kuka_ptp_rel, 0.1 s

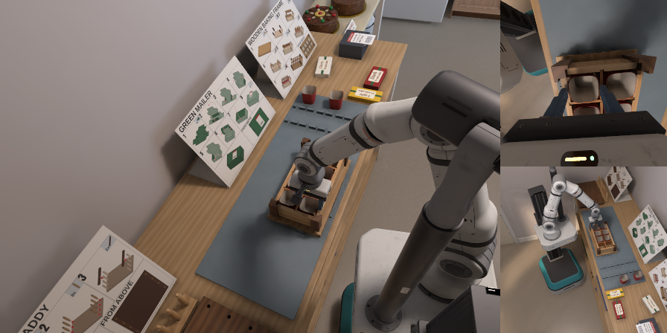R joints -69 15 128 0 36 82, 202 375 104, 1 2 -100, 23 97 3, 59. Torso joints 512. Base. Camera -346 292 1033, 56 26 -79, 23 -96 -15

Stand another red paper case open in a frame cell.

PTP_REL {A1 1.24, A2 0.19, A3 -1.51, A4 0.11, A5 1.35, A6 -2.08}
